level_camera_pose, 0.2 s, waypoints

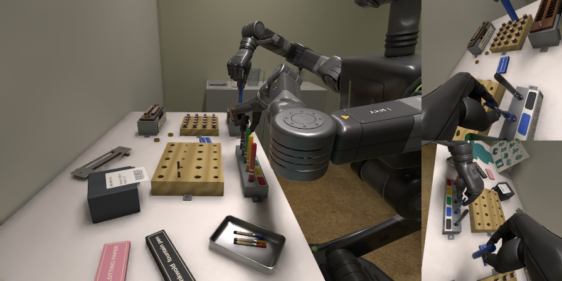R 120 161 935, 0 100 0, -57 0 -82, 2, tips 15 35 124, 16 59 126, 6 45 63, -10 43 56, -22 42 51. L 118 281 745, -7 100 7, 74 10 -67, 0, tips 16 -38 124, 17 -55 126, 7 -45 63, -10 -43 56, -22 -42 51. Base. Camera 402, 0 39 92, 100 -1 0
R530540484500600500443500418002t500500500i500500500m500500500r500500500l500500500 L530570436493600507574510433000t500500500i500500500m500500500r500500500l500500500 B500500500

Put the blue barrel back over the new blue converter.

R530540484500600500443500418000t501511497i502489497 L529571436t502490496i501511496m500501501
